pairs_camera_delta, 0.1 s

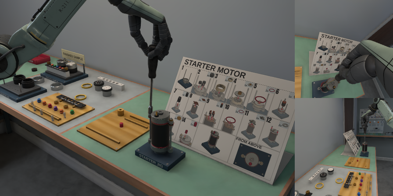R -3 -131 864, 1 90 43, 98 -10 19, 3, tips 24 61 144, 27 73 152, 2 92 155, -16 61 141. Base. Camera 580, -1 -91 -42

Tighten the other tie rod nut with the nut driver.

position x=+1 y=+1 z=+1 rotation rx=+0.0 ry=+3.6 rz=+2.3 grip=-3 thumb thumb_x=-1 thumb_y=+5 thumb_z=-2 index index_x=+0 index_y=-7 index_z=-2 middle middle_x=+0 middle_y=-9 middle_z=-1 ring ring_x=-1 ring_y=+5 ring_z=+1 | base forward=+0 left=+0 turn_left=+0.0
